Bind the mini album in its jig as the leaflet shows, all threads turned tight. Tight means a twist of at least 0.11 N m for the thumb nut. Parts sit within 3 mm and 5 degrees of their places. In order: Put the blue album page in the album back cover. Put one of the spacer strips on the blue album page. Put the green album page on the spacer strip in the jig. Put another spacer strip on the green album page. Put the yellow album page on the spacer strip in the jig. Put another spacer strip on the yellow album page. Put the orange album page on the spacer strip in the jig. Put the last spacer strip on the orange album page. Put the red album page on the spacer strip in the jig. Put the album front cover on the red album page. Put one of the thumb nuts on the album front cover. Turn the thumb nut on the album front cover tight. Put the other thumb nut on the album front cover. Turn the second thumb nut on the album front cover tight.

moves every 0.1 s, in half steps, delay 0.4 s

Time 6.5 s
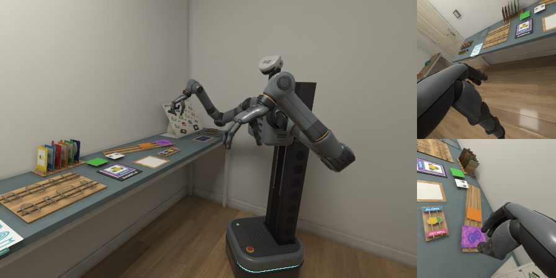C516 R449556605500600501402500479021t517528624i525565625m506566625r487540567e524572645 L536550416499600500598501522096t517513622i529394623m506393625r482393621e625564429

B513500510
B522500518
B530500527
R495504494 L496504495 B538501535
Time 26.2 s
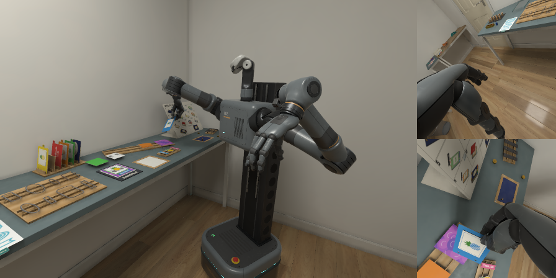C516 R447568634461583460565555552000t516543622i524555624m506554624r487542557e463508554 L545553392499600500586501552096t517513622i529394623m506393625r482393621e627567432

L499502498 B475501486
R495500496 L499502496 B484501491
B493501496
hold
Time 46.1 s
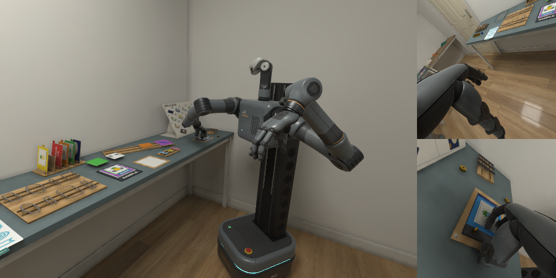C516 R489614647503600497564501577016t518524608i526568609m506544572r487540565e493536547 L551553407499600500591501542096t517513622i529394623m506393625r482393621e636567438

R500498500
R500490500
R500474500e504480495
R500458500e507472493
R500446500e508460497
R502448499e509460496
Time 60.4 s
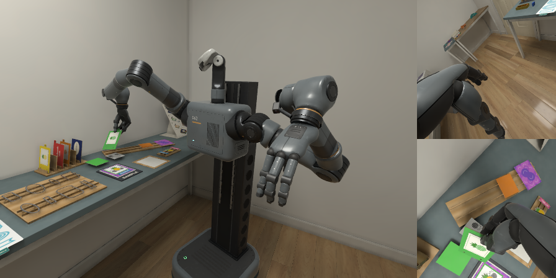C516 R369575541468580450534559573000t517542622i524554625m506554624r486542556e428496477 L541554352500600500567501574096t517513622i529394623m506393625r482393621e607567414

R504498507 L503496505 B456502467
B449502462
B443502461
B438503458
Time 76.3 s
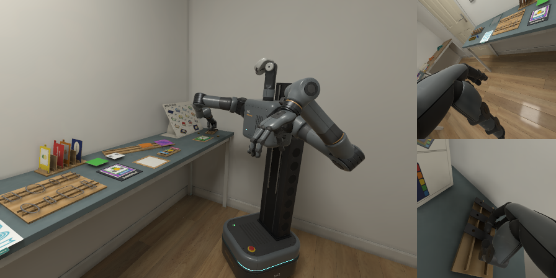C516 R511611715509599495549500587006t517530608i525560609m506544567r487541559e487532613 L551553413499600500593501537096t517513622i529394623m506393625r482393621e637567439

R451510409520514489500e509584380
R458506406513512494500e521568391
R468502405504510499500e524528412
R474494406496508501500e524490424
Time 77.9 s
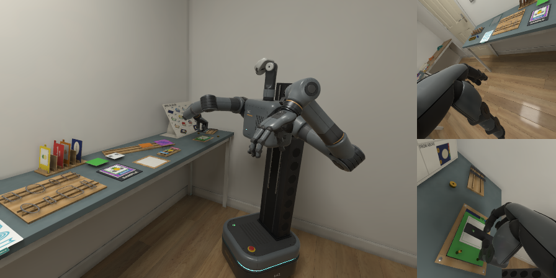C516 R491601652509599494565498576007t517530607i525560609m506545565r487542558e502531554 L552554412499600500593501537096t517513622i529394623m506393625r482393621e637567439

hold
hold
R494502489503498498500e507494492
R488506479508496497500e515490483
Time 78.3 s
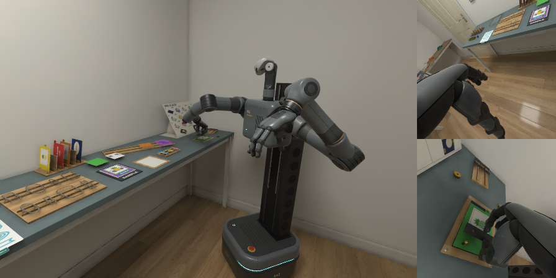C516 R491607650509599492565500576007t517530607i525560609m506545565r487542558e501531555 L551553413499600500593500537096t517513622i529394623m506393625r482393621e637568438

R489508480506496498500e513490484
R496508488503498498500e505492496
R499508496e500490503
R499508498e498490504
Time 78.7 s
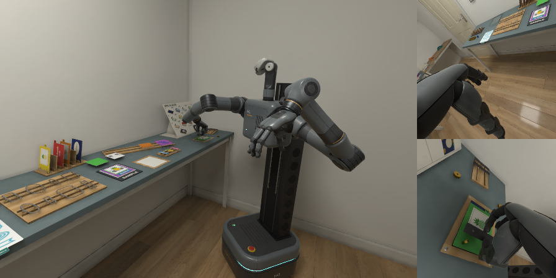C516 R490607649510599494564498577007t517530607i525560609m506545565r487542558e503530553 L551553413499600500593501537096t517513622i529394623m506393625r482393621e637567439

R500506500e498494504
R500504500
R502504499
R502504499
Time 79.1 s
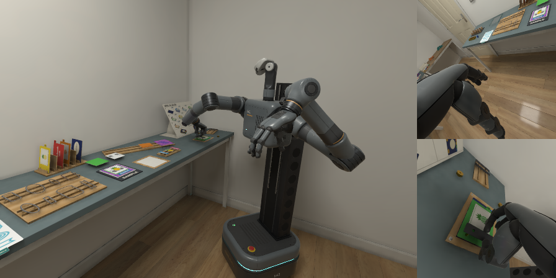C516 R489609647511599497563495578007t517530607i525560609m506545565r487542558e503529553 L552554413499600500593501537096t517513622i529394623m506393625r482393621e637568438

R500504500
R498504501
hold
hold
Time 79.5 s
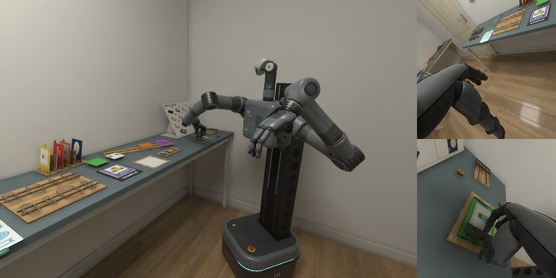C516 R489610646511599497563496578007t517530607i525560609m506545565r487542558e503528553 L551554413499600500593500537096t517513622i529394623m506393625r482393621e637568438

hold
R500506500
R500512500
R500514500
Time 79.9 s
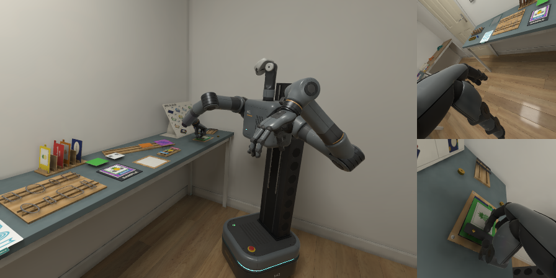C516 R489611646511599497563496578007t517530607i525560609m506545565r487542558e503529553 L551553413499600500593501537096t517513622i529394623m506393625r482393621e637568438

R500512500
hold
hold
hold
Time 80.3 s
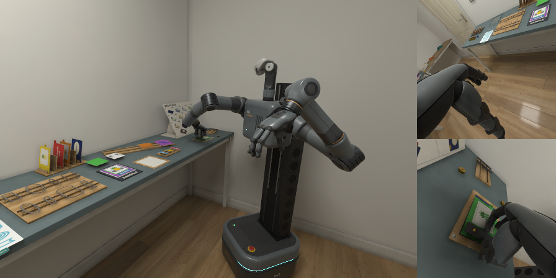C516 R489612646511599497563496578007t517530607i525560609m506545565r487542558e503530553 L551554413499600500593501537096t517513622i529394623m506393625r482393621e637568438

Rt500502500i500498499
Rt499500500i500499500
Rt500499500i500501500
Rt500498500i500502500
Rt500497500i500504500m500500501
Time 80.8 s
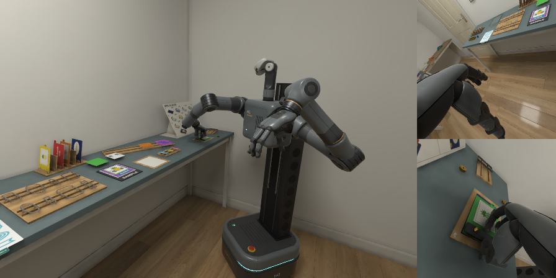C516 R489613646511599497563496578007t517530607i525560609m506545565r487542558e503531553 L551554413499600500593501537096t517513622i529394623m506393625r482393621e637568438

Rt500494500i501508500m500499505r500499504
Rt501496500m500499507r500499505
Rm500499507r500499506
Rm500500505r500499505
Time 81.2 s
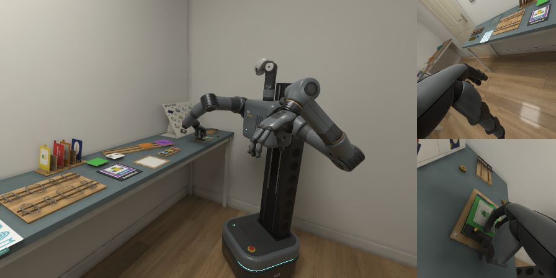C516 R489613646511599497563496578008t517529607i525560609m506545565r487542558e503531553 L551554413499600500593501537096t517513622i529394623m506393625r482393621e637568438

hold
hold
Rm500500501
hold
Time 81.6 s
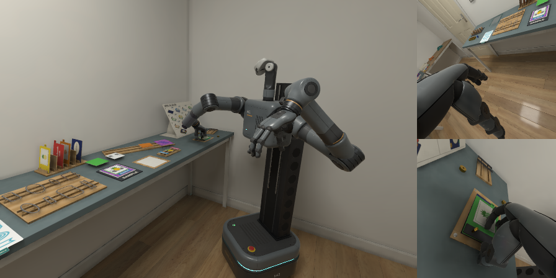C516 R489613646511599497563496578016t518524608i526568609m506544572r487541563e503531553 L551554413499600500593501537096t517513622i529394623m506393625r482393621e637568438

hold
R500490500
R501472502
R501456502e508472497
R502448499e511466494
R502448499
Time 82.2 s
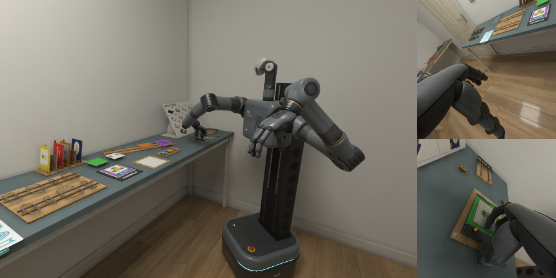C516 R489613646511599497563496578016t518524608i526568609m506544575r487540566e503531553 L551554413499600500593501537096t517513622i529394623m506393625r482393621e637568438

R500456500e510472497
R500472500e507472502
R500488500
hold
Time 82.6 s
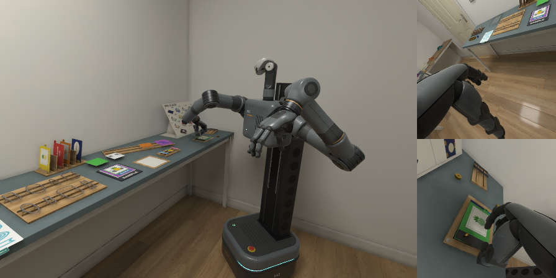C516 R489604646511599497563496578016t518524608i526568609m506544575r487540566e504526552 L551553413499600500593501537096t517513622i529394623m506393625r482393621e637567439

hold
hold
Rt499498504i500504505m500500504
Rt499489512i501516513m500505522
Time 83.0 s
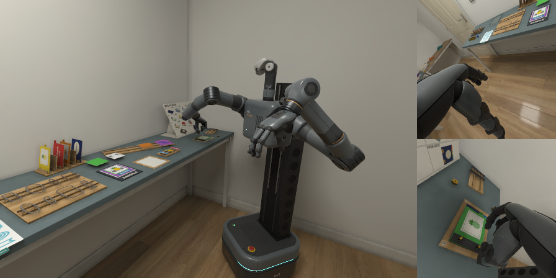C516 R489599646511599497563496578016t518524608i526568609m506544575r487540566e506521552 L551553413499600500593501537096t517513622i529394623m506393625r482393621e637568438

Rt499475515i502529514m500529543
Rt500470510i502528508m500552542
Rt500476502i502520500m500554524
Rm500533505
Rm500516500
Ri500501500
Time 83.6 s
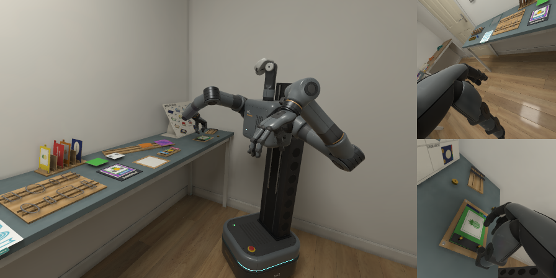C516 R489599646511599497563496578041t517512620i527587623m506550601r487540566e506521552 L551553413499600500593501537096t517513622i529394623m506393625r482393621e637568438

hold
hold
hold
hold
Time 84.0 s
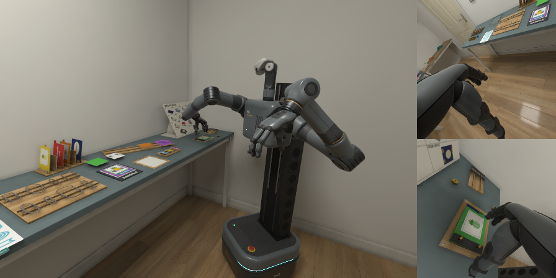C516 R489599646511599497563496578096t516488622i529606623m506605625r487540566e506521552 L551554413499600500593501537096t517513622i529394623m506393625r482393621e637568438

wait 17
R487482506502504503500t500509502i500497501m500498500e497510500
R472462510504510505500t500514502i499492502m500492500e492516503
R460448514505512506500t500516501i499489501m500489500e490504510
R454442516506514508500t500512500i499487500m500489500e488490517
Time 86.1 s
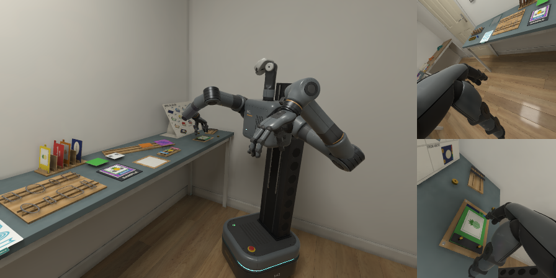C516 R489599646511599497563496578096t516488622i529606623m506607625r487540566e506521552 L551554413499600500593501537096t517513622i529394623m506393625r482393621e637568438

R450434517507518509500t500510500i499490500m500489500e486484524
R448432518507518509500t500512500i499489500m500488500
R450436517506516508500t500515500i499489500m500488500e480504526
R454442516506516508500t500513500i499490500m500488500e480508523
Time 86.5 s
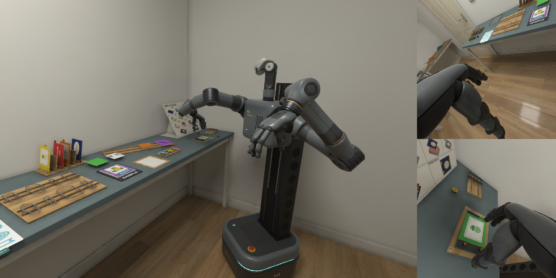C516 R482590649507600499569496573077t517503624i528596625m506597625r487540566e505523553 L551554413499600500593501537096t517513622i529394623m506393625r482393621e637568438

R460450514506514508500t500510500i499489500m500488500
R466456512505510506500t500508500i499488500m500487500
R473466508504508505500t500502500i499489500m500489500
R479474506502508503500t500503500m500494500
